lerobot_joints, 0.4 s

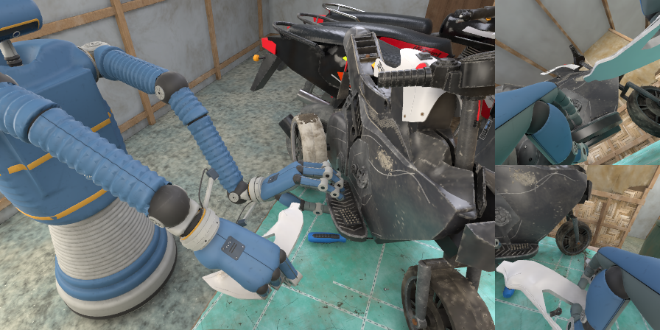R joints 114 -4 7 57 14 -15 6, 981 -106 125, 8 33 -94, 99 -13 3, 22, tips 29 41 176, 31 106 178, 11 72 101, -19 69 90. L joints 91 -9 5 54 19 76 -16, 1043 185 131, 93 19 -31, -31 -7 -95, 47, tips 26 -38 198, 37 -111 200, 7 -112 200, -22 -112 194. Torso joints 74. Camera 1189 -488 783, -43 67 -60, 87 48 -8
{"right_j1.pos": 113.7, "right_j2.pos": -3.6, "right_j3.pos": 6.5, "right_j4.pos": 56.5, "right_j5.pos": 13.6, "right_j6.pos": -14.6, "right_j7.pos": 6.2, "right_grip.pos": 14, "right_thumb_x.pos": 29.0, "right_thumb_y.pos": 41.2, "right_thumb_z.pos": 176.3, "right_index_x.pos": 30.9, "right_index_y.pos": 106.1, "right_index_z.pos": 178.2, "right_middle_x.pos": 10.7, "right_middle_y.pos": 72.5, "right_middle_z.pos": 100.7, "right_ring_x.pos": -19.3, "right_ring_y.pos": 69.1, "right_ring_z.pos": 90.0, "left_j1.pos": 91.0, "left_j2.pos": -9.0, "left_j3.pos": 4.9, "left_j4.pos": 54.4, "left_j5.pos": 18.6, "left_j6.pos": 76.2, "left_j7.pos": -15.8, "left_grip.pos": 31, "left_thumb_x.pos": 26.4, "left_thumb_y.pos": -38.3, "left_thumb_z.pos": 197.6, "left_index_x.pos": 37.0, "left_index_y.pos": -111.2, "left_index_z.pos": 199.7, "left_middle_x.pos": 6.8, "left_middle_y.pos": -111.6, "left_middle_z.pos": 199.8, "left_ring_x.pos": -21.7, "left_ring_y.pos": -112.2, "left_ring_z.pos": 193.9, "t1.pos": 74.0}

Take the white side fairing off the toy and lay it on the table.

{"right_j1.pos": 107.6, "right_j2.pos": -6.8, "right_j3.pos": 2.9, "right_j4.pos": 46.1, "right_j5.pos": 6.9, "right_j6.pos": -21.8, "right_j7.pos": -0.8, "right_grip.pos": 5, "right_thumb_x.pos": 31.3, "right_thumb_y.pos": 61.0, "right_thumb_z.pos": 169.5, "right_index_x.pos": 34.2, "right_index_y.pos": 86.4, "right_index_z.pos": 170.4, "right_middle_x.pos": 10.7, "right_middle_y.pos": 72.0, "right_middle_z.pos": 101.1, "right_ring_x.pos": -18.9, "right_ring_y.pos": 68.7, "right_ring_z.pos": 90.0, "left_j1.pos": 106.9, "left_j2.pos": -9.1, "left_j3.pos": 10.3, "left_j4.pos": 77.8, "left_j5.pos": 25.1, "left_j6.pos": 77.8, "left_j7.pos": -17.4, "left_grip.pos": 74, "left_thumb_x.pos": 26.4, "left_thumb_y.pos": -4.7, "left_thumb_z.pos": 197.7, "left_index_x.pos": 37.0, "left_index_y.pos": -145.2, "left_index_z.pos": 199.8, "left_middle_x.pos": 6.7, "left_middle_y.pos": -145.6, "left_middle_z.pos": 199.9, "left_ring_x.pos": -21.7, "left_ring_y.pos": -145.3, "left_ring_z.pos": 194.1, "t1.pos": 74.1}
